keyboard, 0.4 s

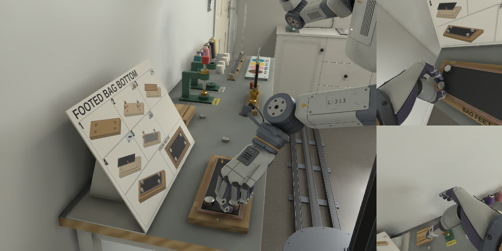R 119 56 1393, -53 57 -62, -71 11 70, 96, tips 15 -12 123, 21 106 124, 4 106 125, -13 107 122, -28 104 102. L 110 471 598, 0 100 0, 84 0 54, 25, tips 15 -27 125, 24 -67 126, 7 -67 126, -10 -40 66, -21 -39 60. Base. Camera 515, 1 43 90, 100 -2 0

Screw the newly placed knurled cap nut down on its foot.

L> a1 q50 x1
